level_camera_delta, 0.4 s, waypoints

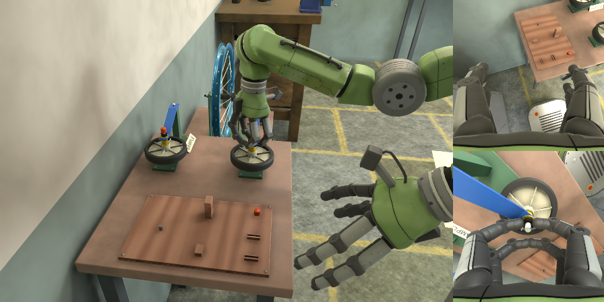R 50 483 742, -6 100 -4, 57 0 -82, 12, tips 18 -14 131, 18 14 131, -18 5 129, -18 -5 129. L 138 376 339, -65 70 28, 44 5 90, 126, tips 18 74 147, 18 -74 147, -18 -74 147, -18 74 147. Base. Camera 1333, -1 56 83, 100 1 0

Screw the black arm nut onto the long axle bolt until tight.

R498502500500506501488t500513492i500480487m500483488r500516488 L499500499 B500499500
